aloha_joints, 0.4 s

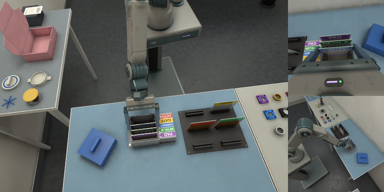R joints 31 38 6 111 140 18 22, 648 -235 92, 73 -10 -68, -13 -99 0, 110. Torso joints 551. Camera 889 -252 777, -48 7 -88, 23 97 -5
[0.541, 0.672, 0.097, 1.938, 2.452, 0.319, 0.384, 1.00, 0.551]

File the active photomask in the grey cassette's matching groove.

[0.554, 0.575, 0.162, 1.948, 2.409, 0.221, 0.452, 1.00, 0.551]
